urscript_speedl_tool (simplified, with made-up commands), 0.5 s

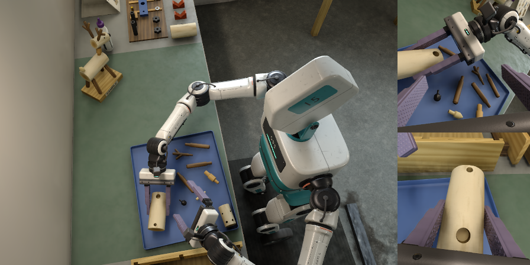R -171 1252 295, -2 65 -76, -100 2 5, 62. L -66 1124 302, -45 52 72, 37 -63 68, 128. Base. Camera 1324, -1 89 45, 100 1 0

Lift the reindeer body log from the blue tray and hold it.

right: speedl(in_tool([0.038, -0.021, -0.050, -0.22, 0.32, 0.56]), a=5)
right: rq_move(151)
left: speedl(in_tool([0.006, -0.048, 0.021, 0.07, 0.32, -0.59]), a=5)
left: rq_move(80)
set_base([0.000, 0.000, 0.000])
